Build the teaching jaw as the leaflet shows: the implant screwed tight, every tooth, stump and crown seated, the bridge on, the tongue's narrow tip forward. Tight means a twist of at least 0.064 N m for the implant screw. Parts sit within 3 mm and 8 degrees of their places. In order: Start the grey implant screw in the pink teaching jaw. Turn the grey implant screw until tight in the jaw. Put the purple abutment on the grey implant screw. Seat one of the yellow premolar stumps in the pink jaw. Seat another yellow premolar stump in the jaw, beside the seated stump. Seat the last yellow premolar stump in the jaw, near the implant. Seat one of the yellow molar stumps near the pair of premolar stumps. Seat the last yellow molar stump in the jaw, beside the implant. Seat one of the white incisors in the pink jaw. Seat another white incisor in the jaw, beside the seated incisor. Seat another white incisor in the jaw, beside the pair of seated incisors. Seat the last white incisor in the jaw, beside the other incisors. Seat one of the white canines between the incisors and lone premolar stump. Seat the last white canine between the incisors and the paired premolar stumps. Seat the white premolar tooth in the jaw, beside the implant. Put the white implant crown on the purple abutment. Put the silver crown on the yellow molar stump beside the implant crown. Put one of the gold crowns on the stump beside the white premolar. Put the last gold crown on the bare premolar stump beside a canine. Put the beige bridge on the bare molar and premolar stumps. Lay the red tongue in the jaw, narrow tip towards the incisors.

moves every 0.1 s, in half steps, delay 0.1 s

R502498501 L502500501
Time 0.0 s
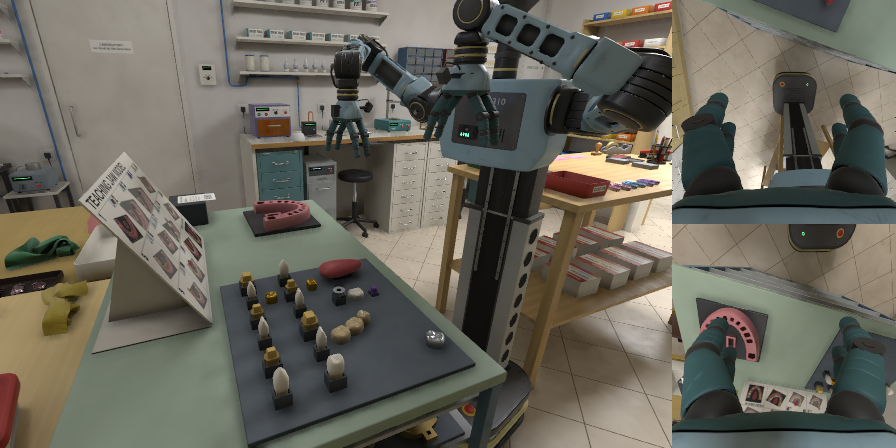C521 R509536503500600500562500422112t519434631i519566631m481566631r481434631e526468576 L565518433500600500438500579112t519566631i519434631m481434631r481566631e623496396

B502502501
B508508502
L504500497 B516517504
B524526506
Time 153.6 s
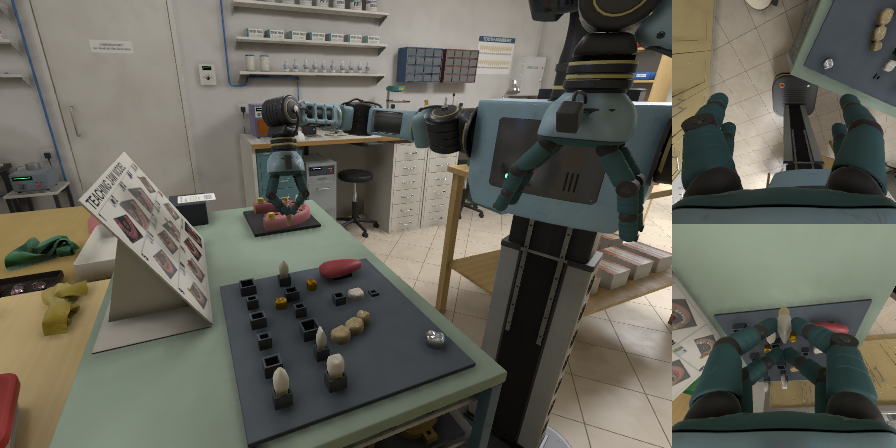C521 R474561445506597476596501527010t518488631i519514631m481506629r481492629e519517514 L570529349500600500431500572112t519566631i519434631m481434631r481566631e631507318

R505500640503506499500
R505500640503506499500
R506498641503506499500
R505498643501506498500
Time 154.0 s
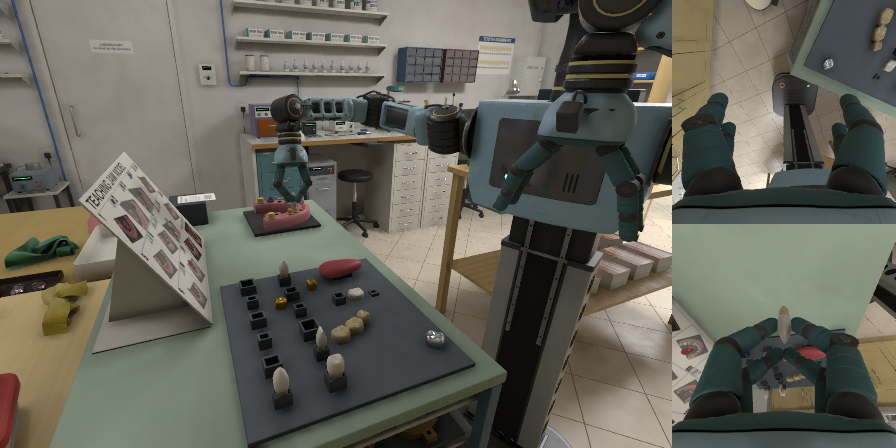C521 R474561471506597476597500524010t518488631i519514631m481506629r481492629e536510526 L570529349500600500431500572112t519566631i519434631m481434631r481566631e631507318

R505498643500508500500
R505500640
R505500640502506501500e543494517
R504502633e534498512
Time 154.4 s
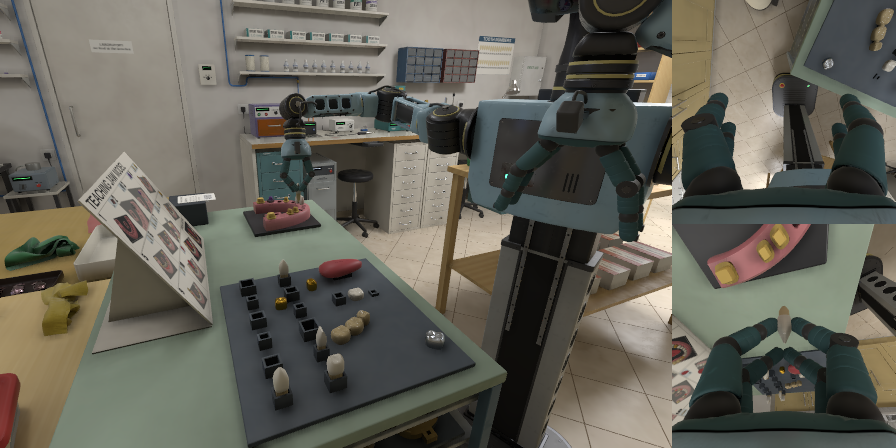C521 R475561495505597475598500520010t518488631i519514631m481506629r481492629e546507531 L570529349500600500431500572112t519566631i519434631m481434631r481566631e631507318

R506508625e525502509
R504514608503502499500e513504505
R504518587
R503522561t500506498i500488495
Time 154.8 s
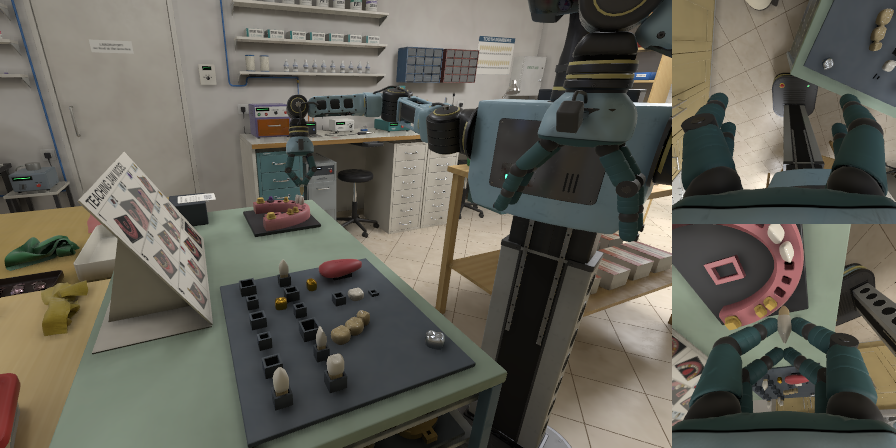C521 R475563513505597475598500519010t518488631i519514631m481506629r481492629e549508532 L570529349500600500431500572112t519566631i519434631m481434631r481566631e631507318

R505524537
R504516518
R503508506
hold
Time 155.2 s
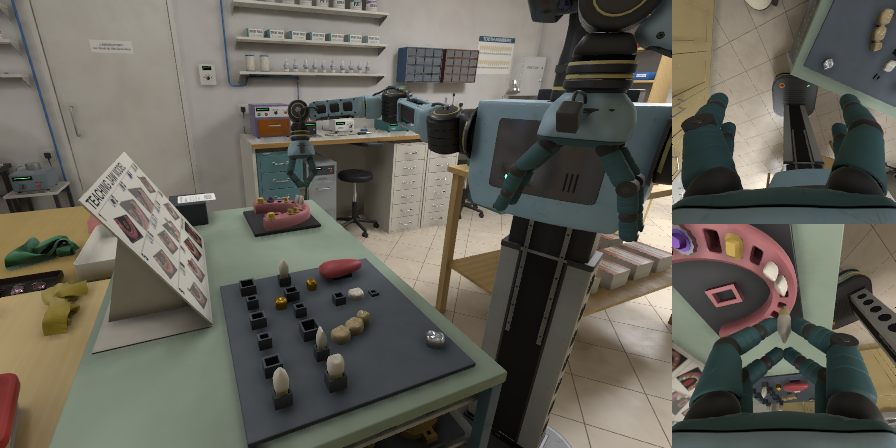C521 R475567519505597476598499519010t518487631i519513631m481506629r481492629e549508532 L570529349500600500431500572112t519566631i519434631m481434631r481566631e631507318

hold
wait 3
R504498497
hold
hold
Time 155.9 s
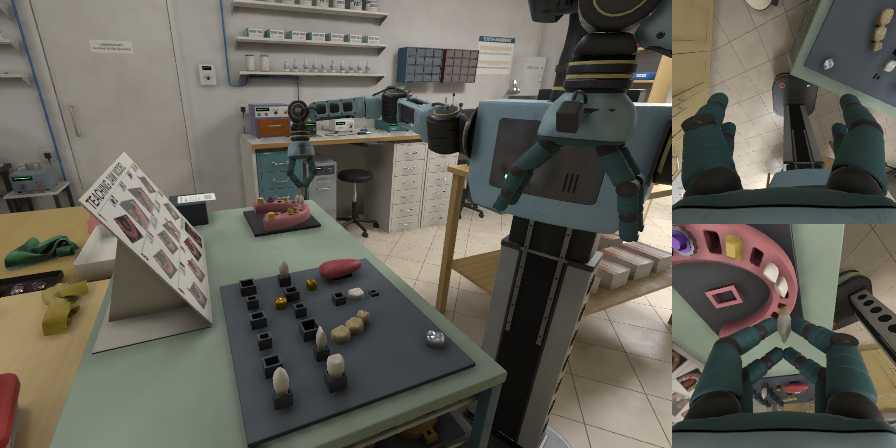C521 R475567519505597476598499519010t518487631i519513631m481506629r481492629e549508532 L570529349500600500431500572112t519566631i519434631m481434631r481566631e631507318

hold
R502506501
R503514502
R503526502
R504534500
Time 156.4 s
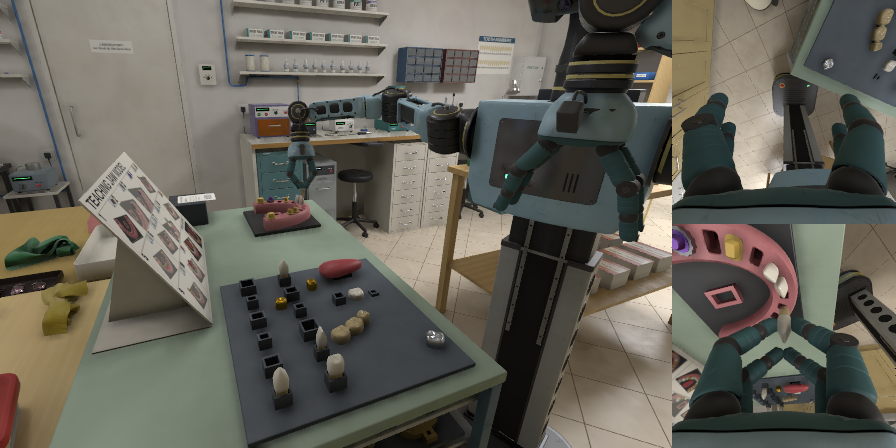C521 R475569519505597476598499519010t518487631i519513631m481506629r481492629e549509532 L570529349500600500431500572112t519566631i519434631m481434631r481566631e631507318

R503542499
R503546499
R503544499
R503538499
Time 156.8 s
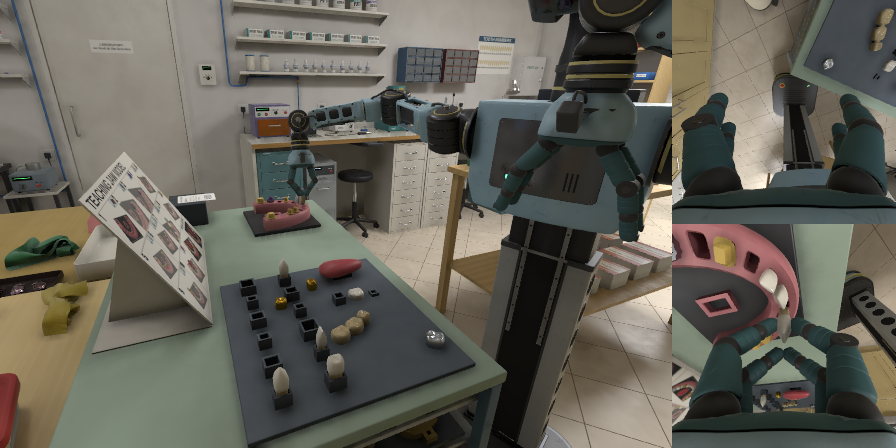C521 R475576519505597476598499519010t518487631i519513631m481506629r481492629e548510532 L570529349500600500431500572112t519566631i519434631m481434631r481566631e631507318

R504530497
R503524499
hold
R503506499
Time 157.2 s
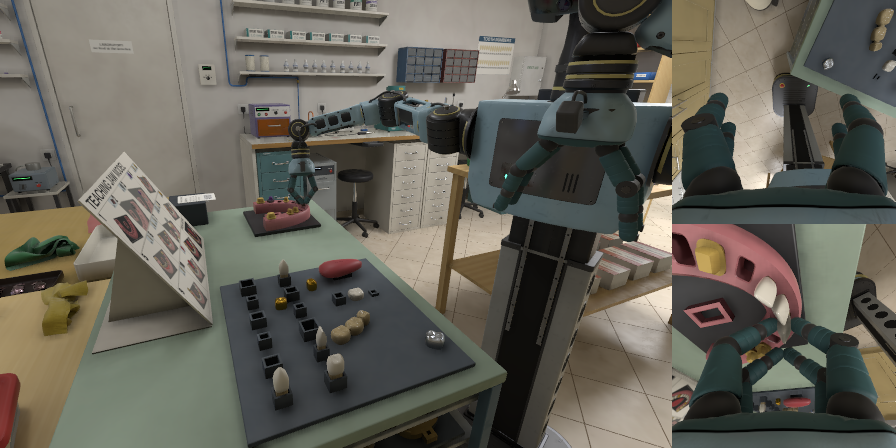C521 R475581519505597476598499519010t518487631i519513631m481506629r481492629e547510532 L570529349500600500431500572112t519566631i519434631m481434631r481566631e631507318

hold
hold
Rt500504499i500491497m500498499r500502499
Rt500501500i500497499m500499500r500501500
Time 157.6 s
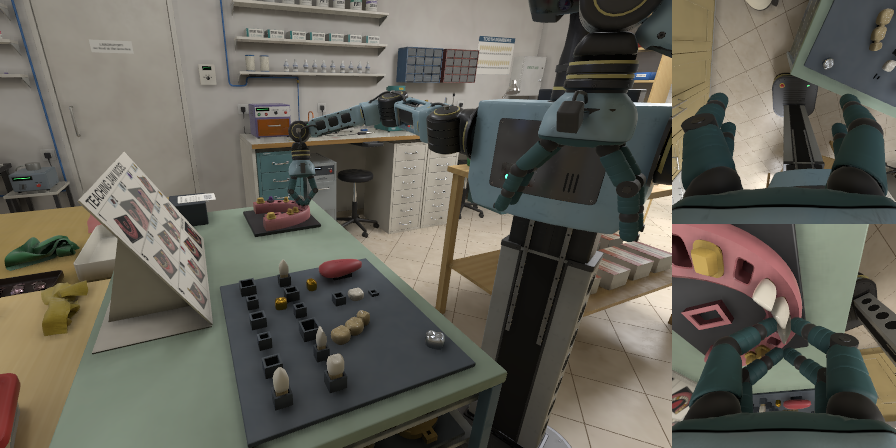C521 R475582519505597476598500519010t518487631i519513631m481506629r481492629e547510532 L570529349500600500431500572112t519566631i519434631m481434631r481566631e631507318

R503498499t500499500i500501500m500501500r500499500
Rt500497500i500503500m500503500r500497500
Rt500495500i500505500m500505500r500495500
Rt500492499i500508500m500511501r500491501
Rt500495500i500505500m500511502r500491502
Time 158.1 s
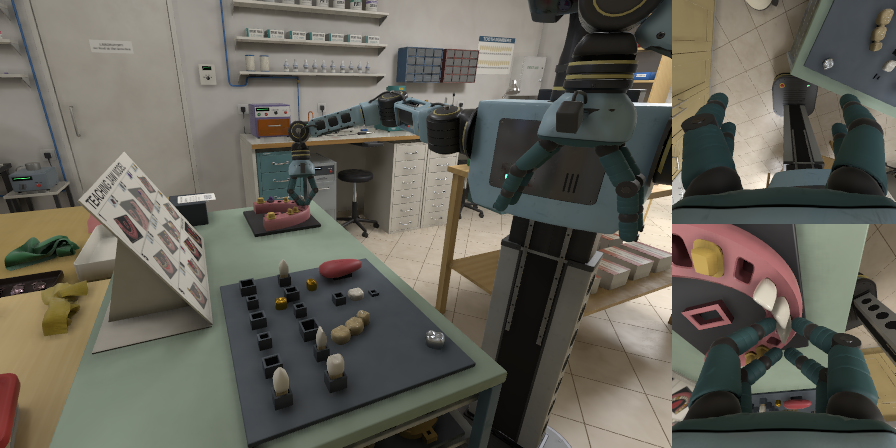C521 R475582519505597476598499519016t518484631i519516631m481508629r481490629e547510532 L570529349500600500431500572112t519566631i519434631m481434631r481566631e631507318

Rm500509502r500493502
R504496500r500495501
R503484499
R503468495m500502500
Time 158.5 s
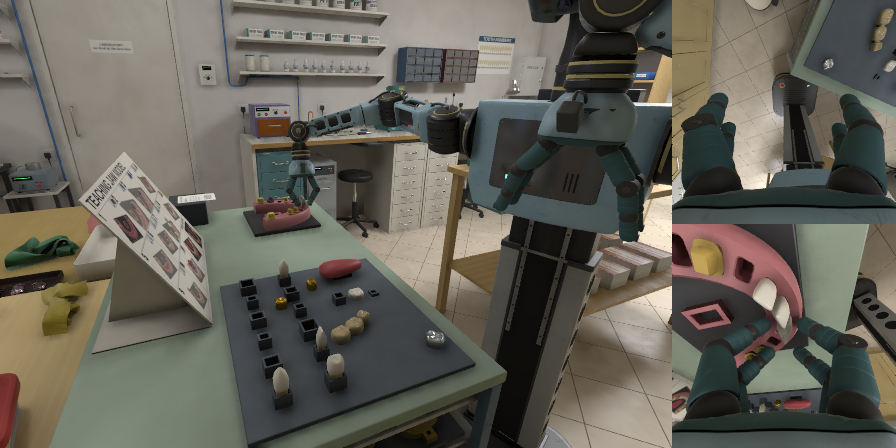C521 R475582519505597476598500519026t518479631i519521631m481519631r481480631e547510532 L570529349500600500431500572112t519566631i519434631m481434631r481566631e631507318

R507460472e510498503
R510462441m500501500
R515472403
R519480375497498501500
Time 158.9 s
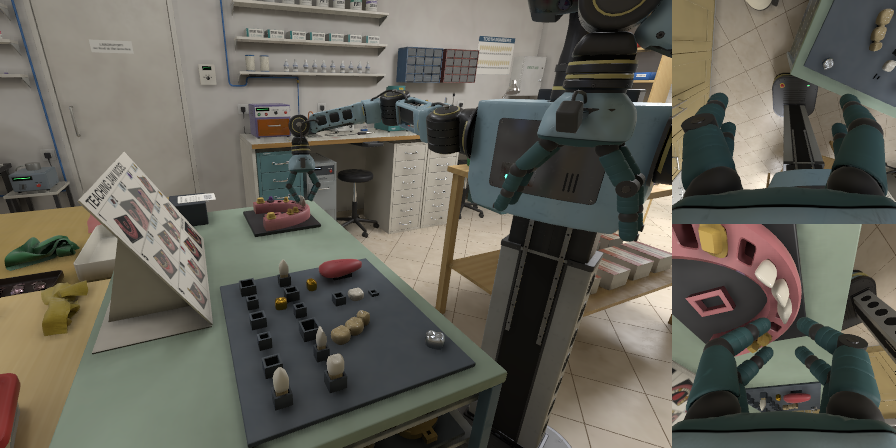C521 R476576513505597477598500519026t518479631i519521631m481521631r481479631e549509532 L570529349500600500431500572112t519566631i519434631m481434631r481566631e631507318

R522488354496496500500
R525492344494494499500e477504492
R525496340492494498500e461514488
R526498338492494498500
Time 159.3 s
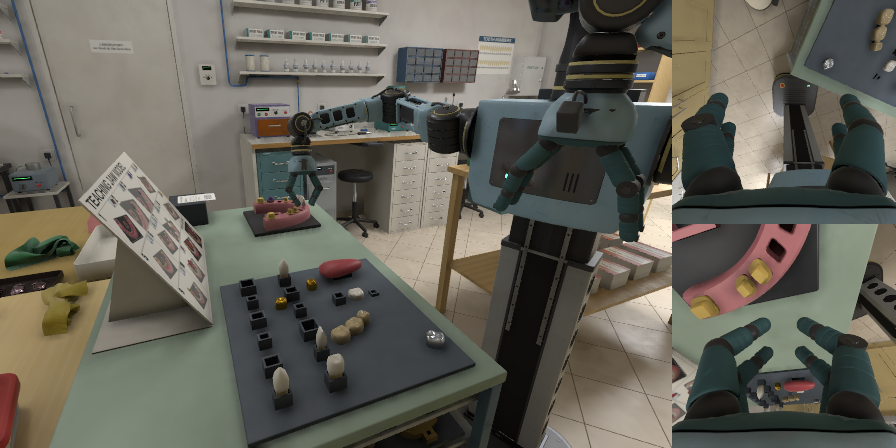C521 R479574489505597475598500521026t518479631i519521631m481521631r481479631e546509531 L570529349500600500431500572112t519566631i519434631m481434631r481566631e631507318

R524498337490492497500
R526498338489492499500
R526496338489492499500
R527498336489492499500
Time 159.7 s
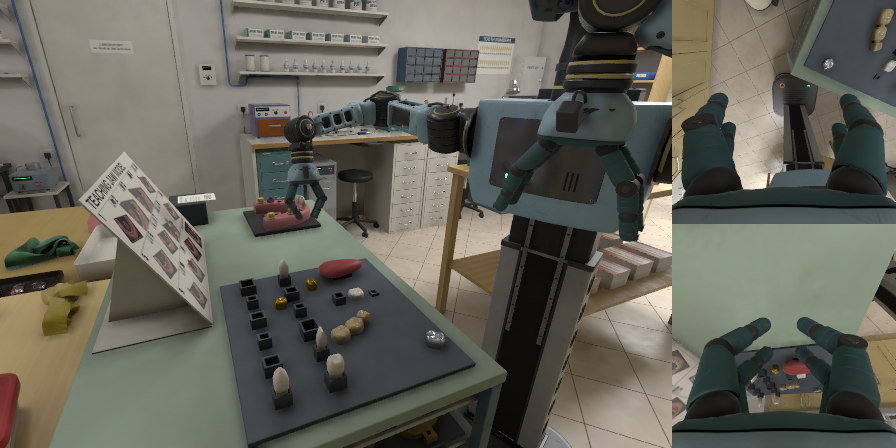C521 R483574462508596471597500525026t518479631i519521631m481521631r481479631e535512526 L570529349500600500431500572112t519566631i519434631m481434631r481566631e631507318

R525498335490492497500
R525498335490492497500
R524498337490494497500
R526498338489494499500
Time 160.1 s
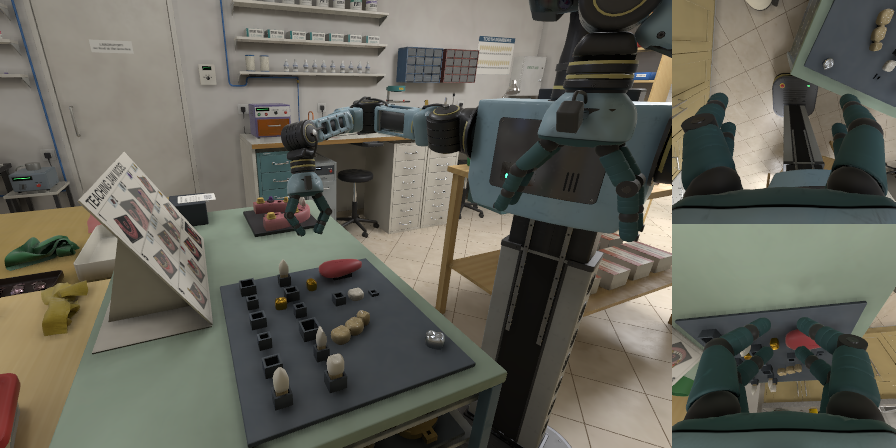C521 R486574438510594468596499529026t518479631i519521631m481521631r481479631e524516519 L570529349500600500431500572112t519566631i519434631m481434631r481566631e631507318

R524496337489494499500
R527496336491492500500
R525496335492492498500
R525498335492492498500e448532368
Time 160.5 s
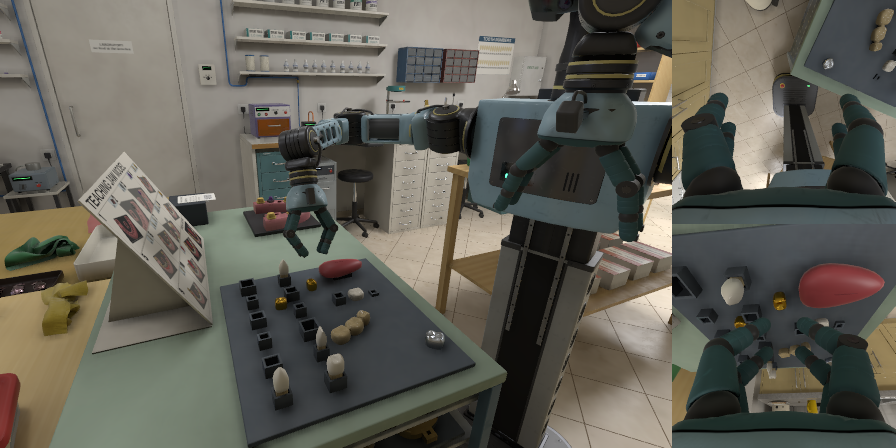C521 R490573411513592464595499533026t518479631i519521631m481521631r481479631e511523502 L570529349500600500431500572112t519566631i519434631m481434631r481566631e631507318

R526498338492494498500e458520365
R526498343491496500500e471518363
R523500355493496501500e483514369
R520502369
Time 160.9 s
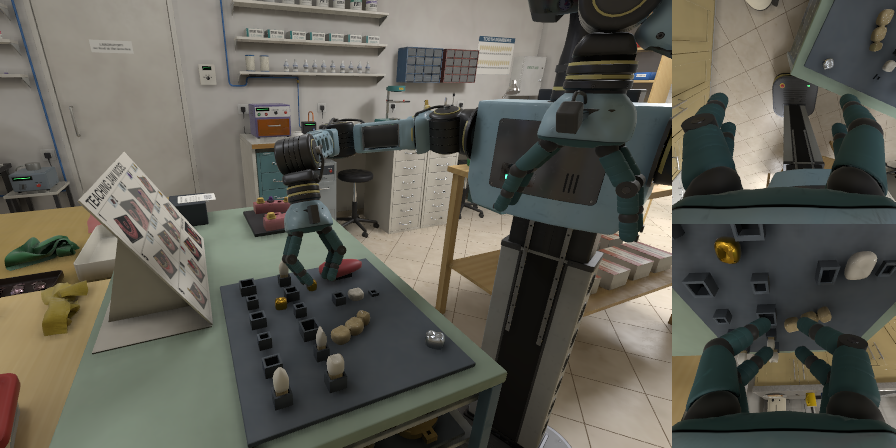C521 R494573381517591461593499537026t518479631i519521631m481521631r481479631e502528474 L570529349500600500431500572112t519566631i519434631m481434631r481566631e631507318

R517504391
R513506411
R511510435
R508512456
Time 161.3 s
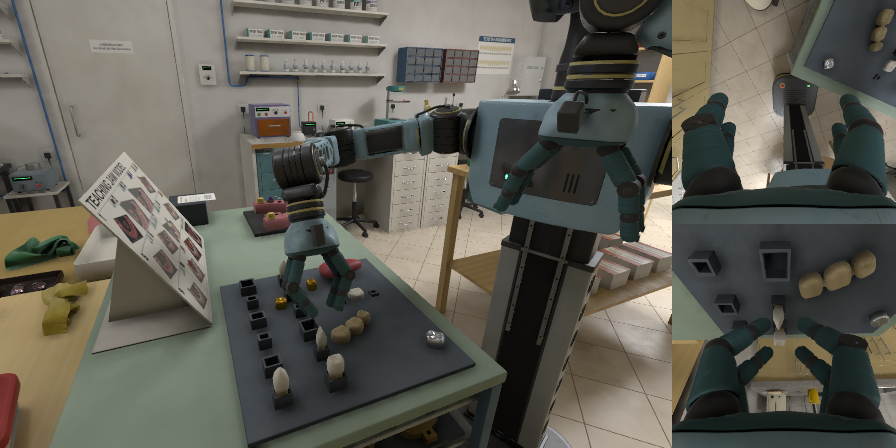C521 R496574364517590460592499538026t518479631i519521631m481521631r481479631e502529461 L570529349500600500431500572112t519566631i519434631m481434631r481566631e631507318

R506510476
hold
hold
hold
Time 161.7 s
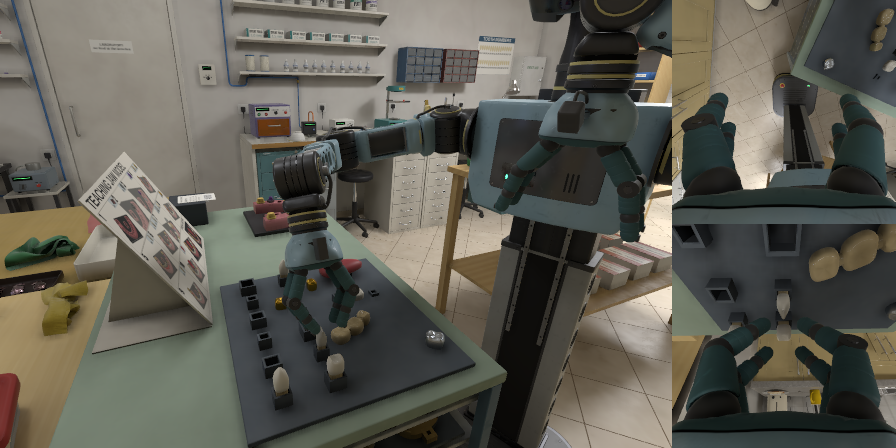C521 R497576358517590460593500538026t518479631i519521631m481521631r481479631e503530455 L570529349500600500431500572112t519566631i519434631m481434631r481566631e631507318

hold
hold
R501498503
hold
R501498503
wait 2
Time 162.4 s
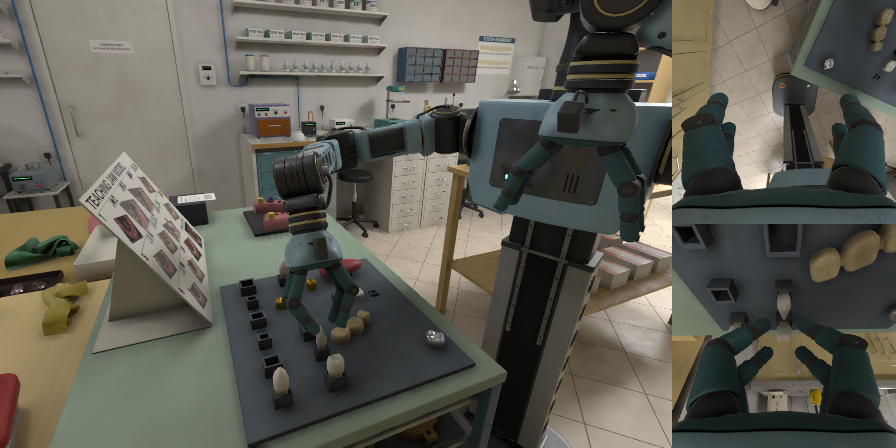C521 R497576358517590460593500538026t518479631i519521631m481521631r481479631e503530456 L570529349500600500431500572112t519566631i519434631m481434631r481566631e631507318

R502510501
R503522502
R503534502
R502536501
R502532501
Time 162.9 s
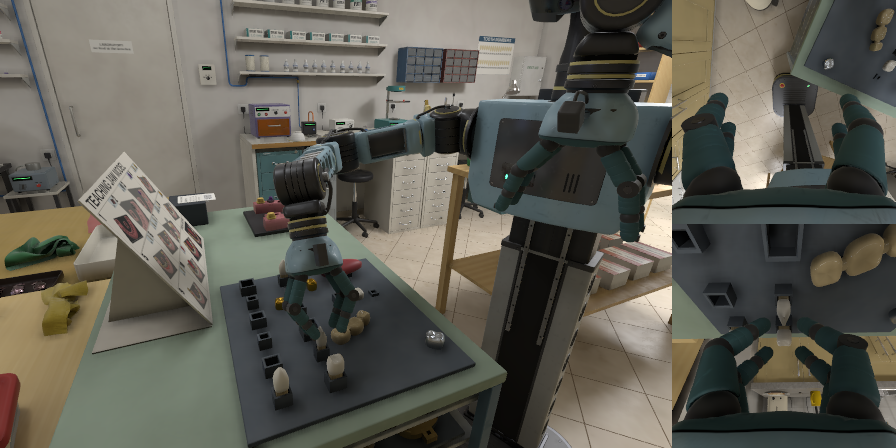C521 R497579358517590460593500538026t518479631i519521631m481521631r481479631e503531456 L570529349500600500431500572112t519566631i519434631m481434631r481566631e631507318

R502524501
R502514501
hold
hold
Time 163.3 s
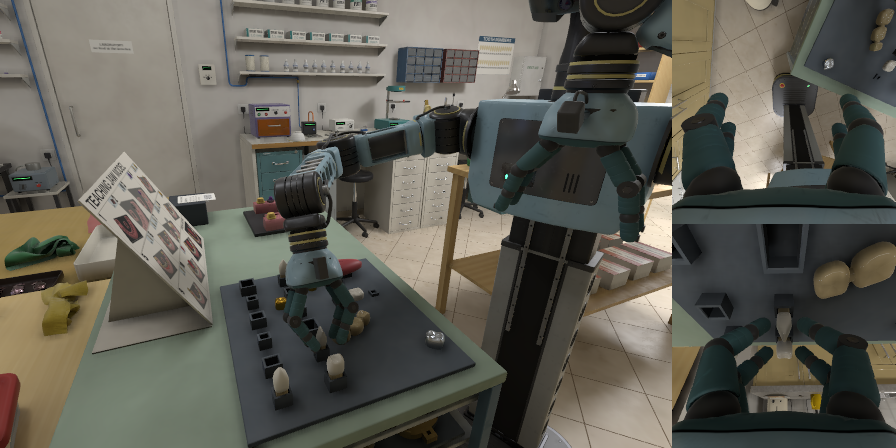C521 R497583358517590460593500538026t518479631i519521631m481521631r481479631e504533455 L570529349500600500431500572112t519566631i519434631m481434631r481566631e631507318

hold
Rt500506500i500496500m500496500r500504500
hold
Rt500506499i500496500m500495500r500504500
R503498504t500506500i500496500m500495500r500504500
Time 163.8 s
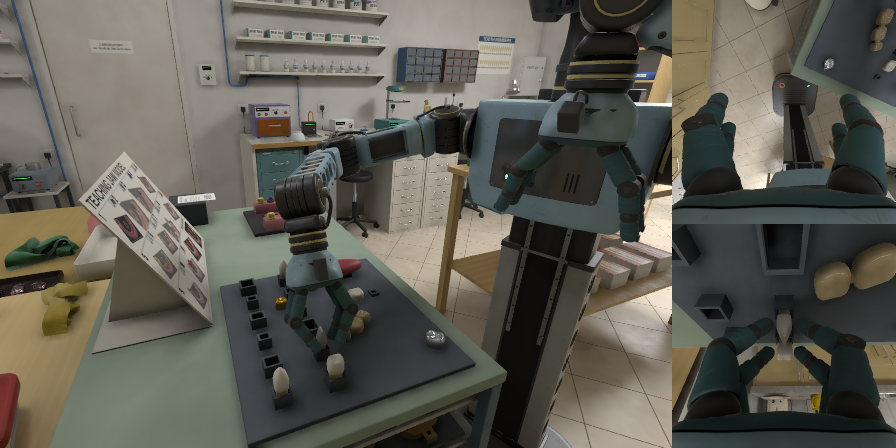C521 R497584358517590460593500538019t518483631i519519631m481518631r481482631e504533455 L570529349500600500431500572112t519566631i519434631m481434631r481566631e631507318

Rt500505500i500496500m500496500r500504500
Ri500496500m500495500r500504500
Rt500499500i500501500m500496500r500504500
Rt500502499i500498499m500499500r500501500
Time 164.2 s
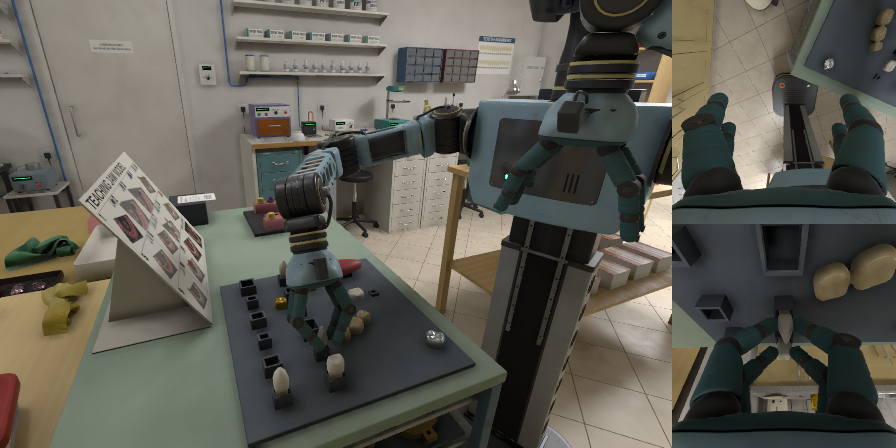C521 R497584358517590460593500538012t518488632i519516631m481513631r481487631e504533456 L570529349500600500431500572112t519566631i519434631m481434631r481566631e631507318

Rt500506498i500493498m500496498r500504498
Rt500509497i500489496m500492496r500508497
Ri500489496r500507497
R502490501i500489496m500495498
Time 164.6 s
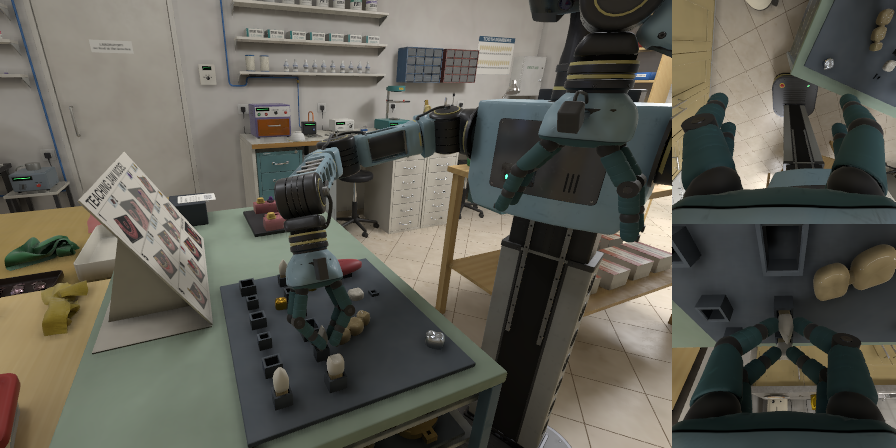C521 R497584358517590460593500538010t518489631i519516631m481507629r481492629e504533456 L570529349500600500431500572112t519566631i519434631m481434631r481566631e631507318

R503478499
R503464499
R503450502
R502438505
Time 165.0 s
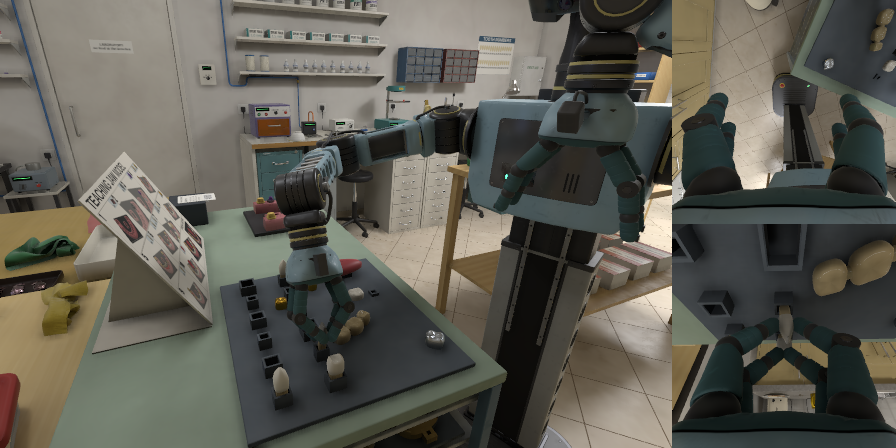C521 R497580358516590460593500538010t518489631i519516631m481506628r481493629e503531456 L570529349500600500431500572112t519566631i519434631m481434631r481566631e631507318

R501428514
R497424535
R494426561500502500500
R489438590500504500500
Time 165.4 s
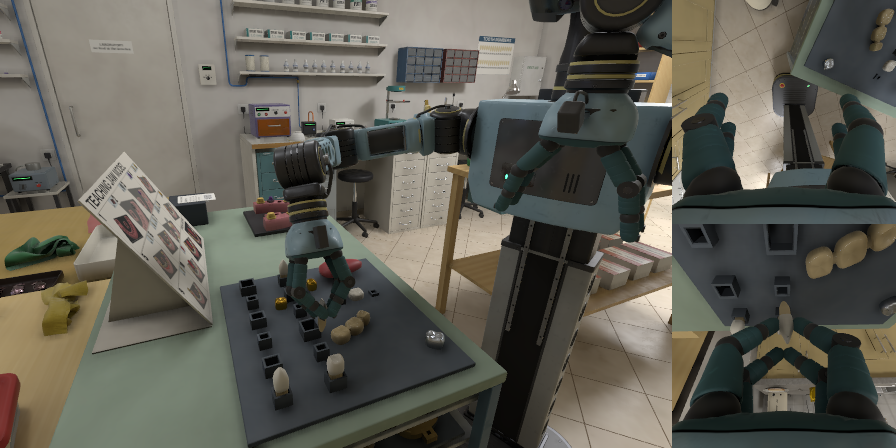C521 R497570360516590460593500538010t518489631i519516631m481506628r481493629e503528458 L570529349500600500431500572112t519566631i519434631m481434631r481566631e631507318

R487452614501508498500
R483470630501510498500
R482484639501514498500
R481494641501516498500
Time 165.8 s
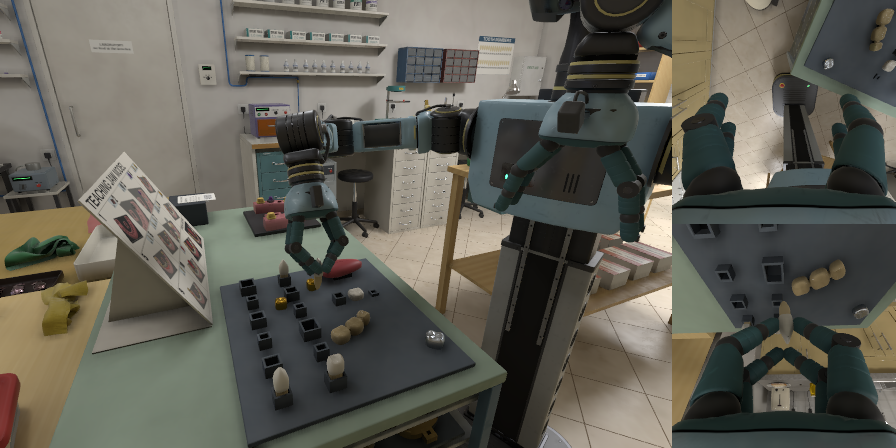C521 R494561380514590458594501533010t518489631i519516631m481506628r481493629e503524480 L570529349500600500431500572112t519566631i519434631m481434631r481566631e631507318

R482498643501516498500
R482500643501516498500
R482500643503516499500
R482500643503518499500
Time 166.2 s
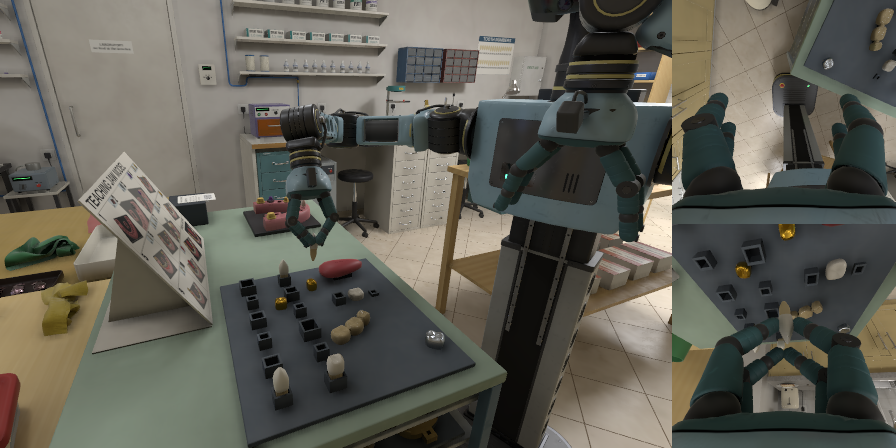C521 R491560401510590457597500524010t518489631i519516631m481506628r481493629e508522497 L570529349500600500431500572112t519566631i519434631m481434631r481566631e631507318

R482500643503518499500
R482498643501518498500
R482498643501516498500e587470583
R482498643501518498500e590478573
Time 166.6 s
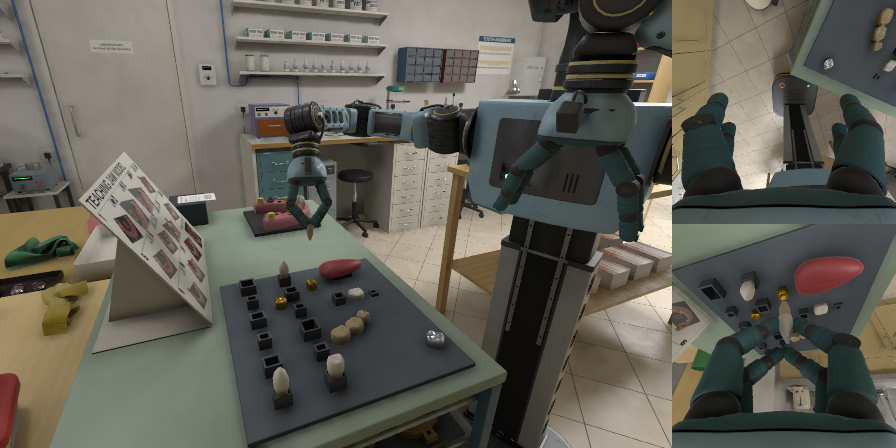C521 R487560428505590456599500513010t518489631i519516631m481506628r481493629e525515519 L570529349500600500431500572112t519566631i519434631m481434631r481566631e631507318

R482500643502518501500
R482500643502518501500
R482500643502518501500
R482498643501518498500
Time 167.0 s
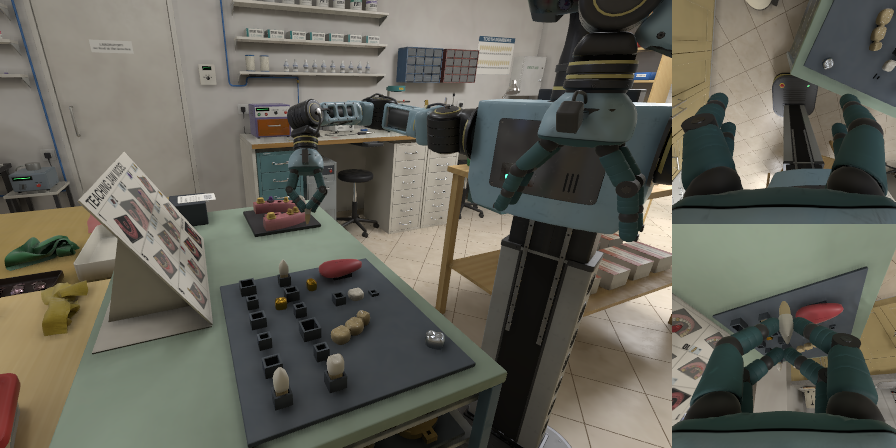C521 R484560449501590456600500504010t518489631i519516631m481506628r481493629e537513528 L570529349500600500431500572112t519566631i519434631m481434631r481566631e631507318

R482498643501518498500e568494526
R482498643503518499500e557500520
R480500642502518501500
R482500643502516501500
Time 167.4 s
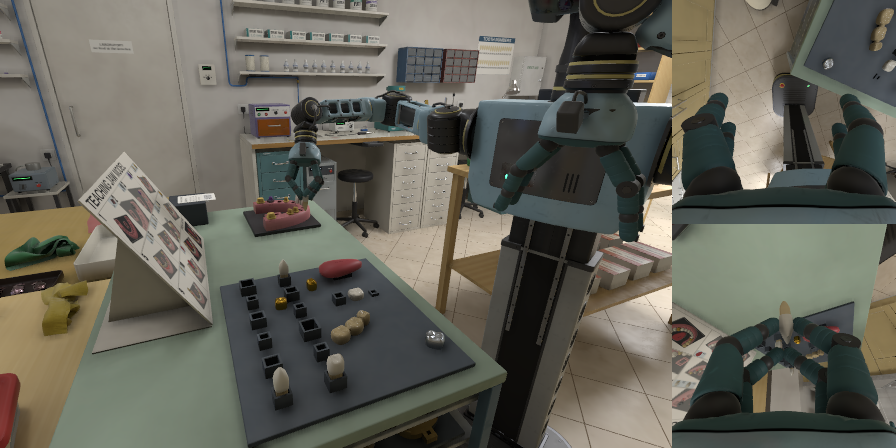C521 R480560473497590456600500493010t518489631i519516631m481506628r481493629e549511533 L570529349500600500431500572112t519566631i519434631m481434631r481566631e631507318

R482502643502514501500
R483504637502512501500
R485508629
R487514610503506499500e496512500
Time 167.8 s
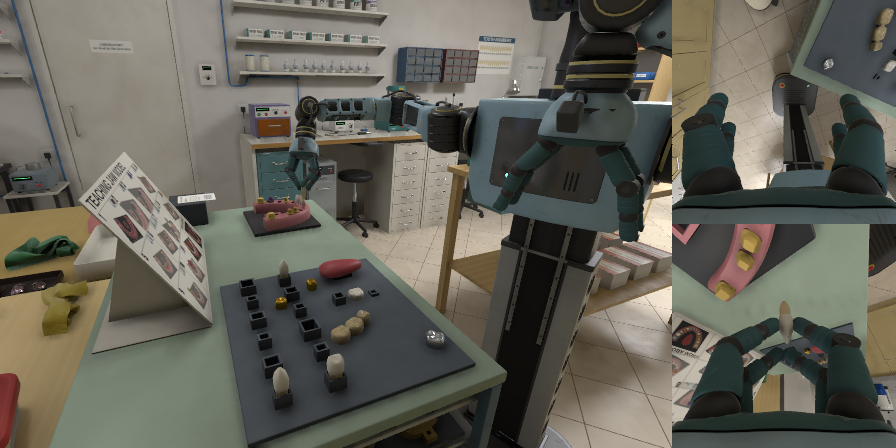C521 R476561496493590456599500485010t518489631i519516631m481506628r481493629e556511534 L570529349500600500431500572112t519566631i519434631m481434631r481566631e631507318

R491518591e489510499
R495524563e494512499
R498524540
R500518521
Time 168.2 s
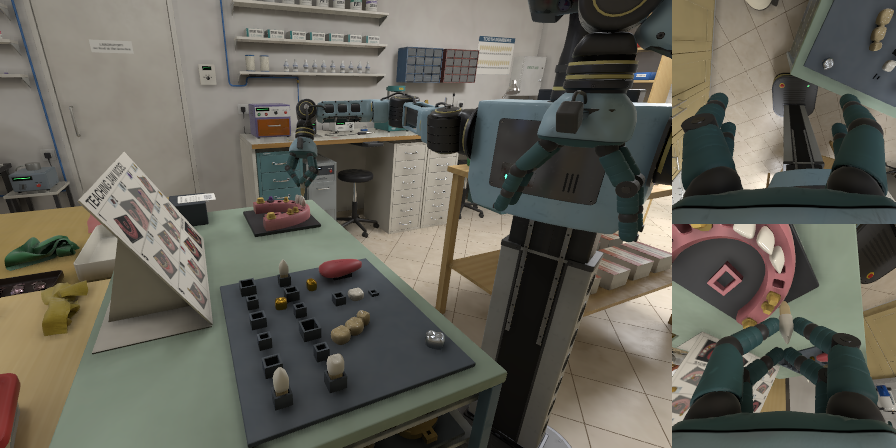C521 R474564514493590456598499482010t518489631i519516631m481506628r481493629e555513534 L570529349500600500431500572112t519566631i519434631m481434631r481566631e631507318

hold
hold
hold
hold
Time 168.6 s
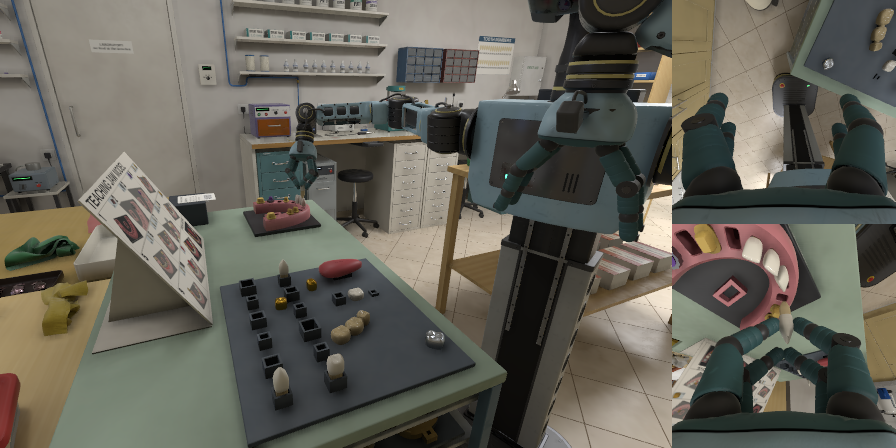C521 R474566515492590457598500482010t518489631i519516631m481506628r481493629e555513534 L570529349500600500431500572112t519566631i519434631m481434631r481566631e631507318

hold
hold
R503498499
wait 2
R503506499
R502514501
R502526501
R502534501
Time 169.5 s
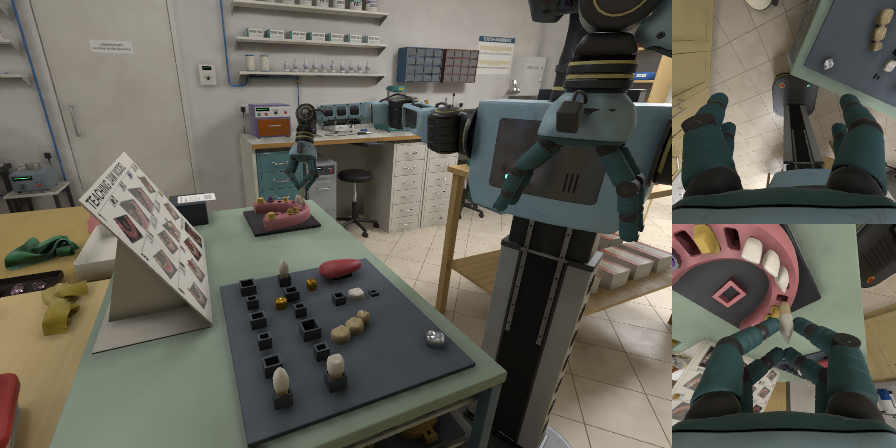C521 R474568515493590457598500482010t518489631i519516631m481506628r481493629e554513534 L570529349500600500431500572112t519566631i519434631m481434631r481566631e631507318

R502542501
R503548499
R503546499
R503540499
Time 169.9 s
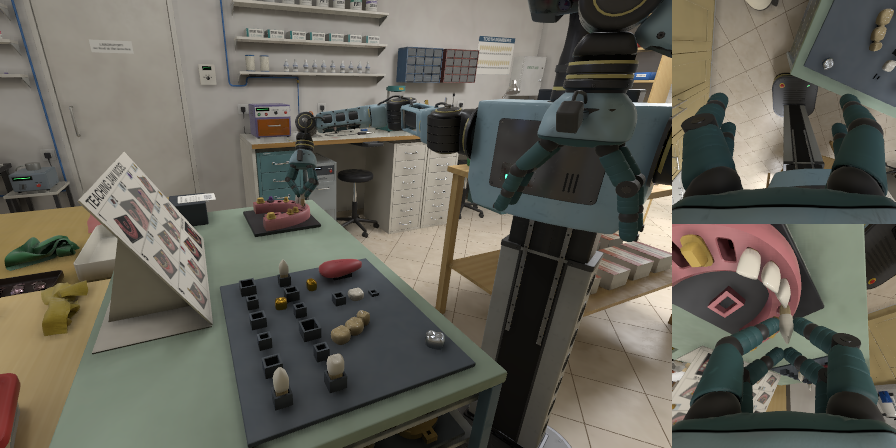C521 R474575515493590457598500482010t518489631i519516631m481506628r481493629e553515534 L570529349500600500431500572112t519566631i519434631m481434631r481566631e631507318

R503530499
R503522499
R503514499
hold
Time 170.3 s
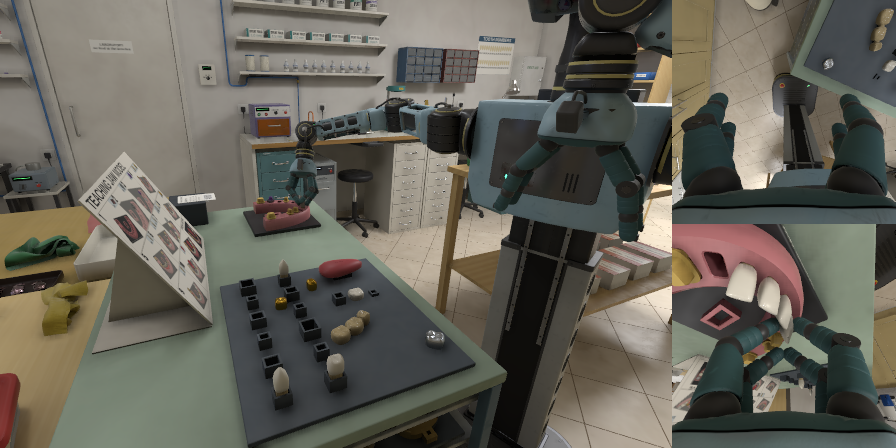C521 R474581515493590457598500482010t518489631i519516631m481506628r481493629e553516534 L570529349500600500431500572112t519566631i519434631m481434631r481566631e631507318

hold
hold
Rt500503499i500494498m500499499r500501499
R502498501t500501500i500501500m500499500r500499500
Rt500498500i500502500m500502500r500498500
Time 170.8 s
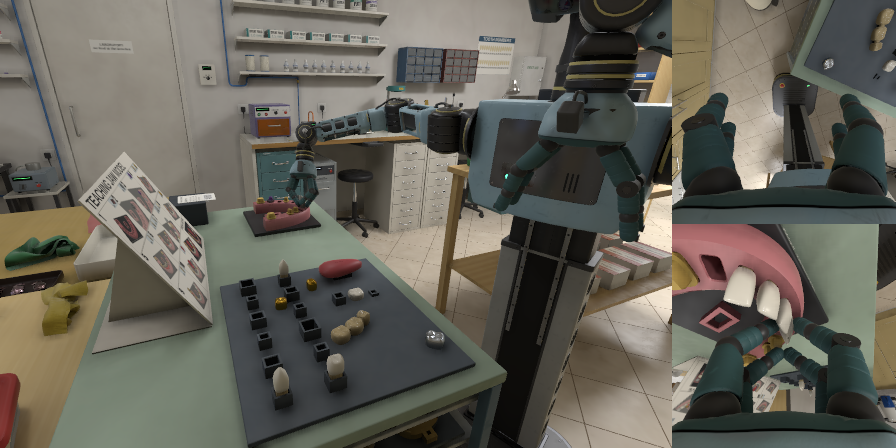C521 R474581515492590457598500482010t518489631i519516631m481506628r481493629e553515534 L570529349500600500431500572112t519566631i519434631m481434631r481566631e631507318

Rt500496500i500504500m500504500r500496500
Rt500490500i500508500m500510501r500492501
R503498499500500500500t500491500i500507500m500511502r500491502
Rt500492500i500504500m500509502r500492502
